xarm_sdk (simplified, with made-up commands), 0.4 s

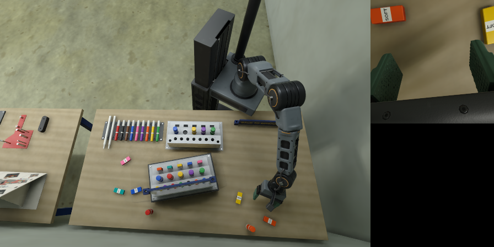R 416 -484 950, 6 -50 -87, -98 -18 4, 84. Base. Camera 149 -657 1934, -25 28 -92, 84 54 -6
arm.set_servo_cartesian([416.4, -484.0, 949.8, 177.7, -30.0, -78.6])
arm.set_gripper_position(762)
base.move(0.0, 0.0, 0.0)

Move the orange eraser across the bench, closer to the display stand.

arm.set_servo_cartesian([491.3, -519.2, 930.8, 179.8, -39.6, -83.2])
base.move(-0.1, 0.0, 0.0)
